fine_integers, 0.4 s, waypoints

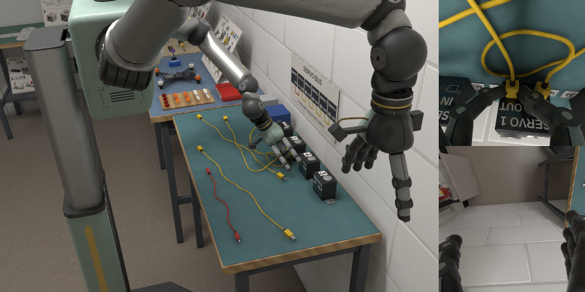R 456 -614 433, 0 0 -100, 0 100 0, 126, tips 0 -75 145, 23 74 147, 0 74 147, -23 74 147. L 586 154 33, 51 -6 -86, 4 100 -4, 10, tips 0 14 144, 23 -104 128, 0 -13 145, -23 -103 128. Base. Camera 72 -1166 888, 17 85 -50, 97 -23 -6
45607,-61387,43316,2,-31405,-33,12610,0,-7530,14509,2303,7362,14674,0,7362,14674,-2303,7362,14674,58575,15412,3253,413,25985,-709,966,0,1446,14387,2303,-10364,12777,0,-1290,14545,-2303,-10316,12815,0,0,0

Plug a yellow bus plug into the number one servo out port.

45839,-61391,43235,4,-31401,-14,12610,0,-7529,14510,2303,7361,14675,0,7361,14675,-2303,7360,14675,58102,15447,3192,326,25891,-705,26,0,-99,13723,2303,-10372,12767,0,1052,13391,-2303,-10324,12805,63,-4,-8
